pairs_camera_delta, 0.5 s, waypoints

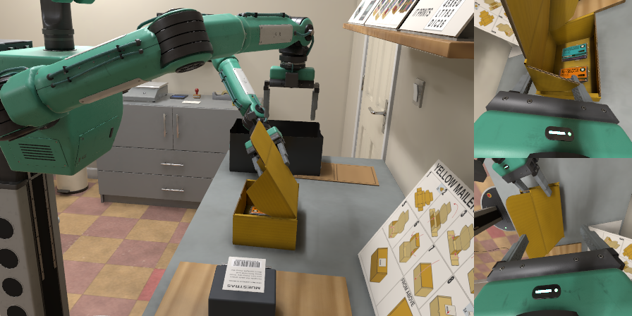R 139 -116 1125, -2 94 33, 99 7 -12, 110. L 107 30 1259, 23 77 -59, -83 47 29, 75. Base. Camera 565, 2 -95 -32

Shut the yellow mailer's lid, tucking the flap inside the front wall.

R: position x=-37 y=+56 z=+20 rotation rx=+0.0 ry=+0.8 rz=-0.1 | L: position x=-5 y=+6 z=+2 rotation rx=-0.4 ry=+2.0 rz=-4.5 grip=-10 | base forward=+0 left=+0 turn_left=+0.0
